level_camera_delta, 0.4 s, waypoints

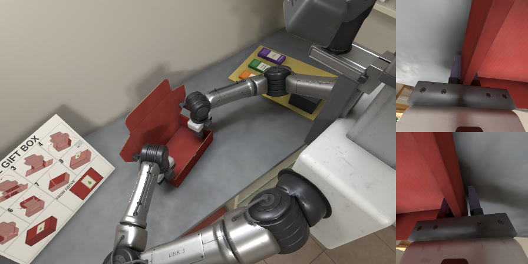R -57 851 561, 0 100 0, 56 0 83, 26. L -194 851 364, 0 100 0, 57 0 82, 9. Base. Camera 880, -7 83 55, 100 8 0

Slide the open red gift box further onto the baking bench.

R503440506500500500515 L500494515500502500491 B500500500
